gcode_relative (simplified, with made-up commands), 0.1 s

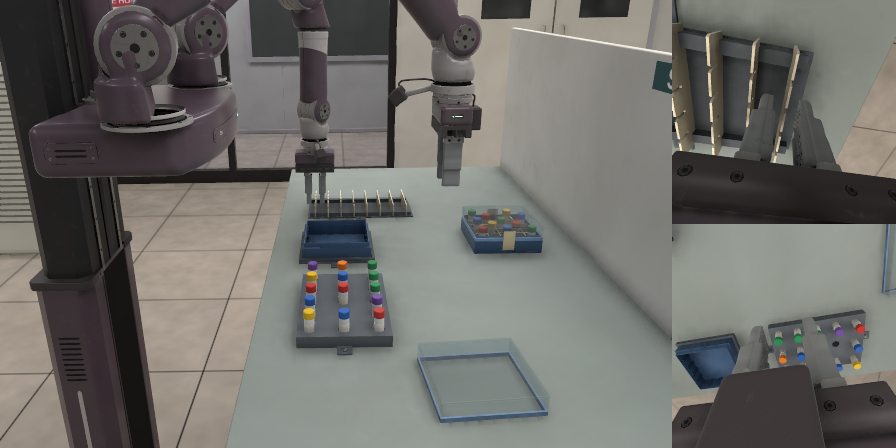R 525 -88 228, 0 0 -100, 0 -100 0, 36. L 286 378 37, -1 0 -100, -100 1 1, 22. Base. Camera 330 -1056 510, 0 94 -35, 100 -1 -1

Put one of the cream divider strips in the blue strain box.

T2 G91 G1 X-0.3 Y0.0 Z-0.3
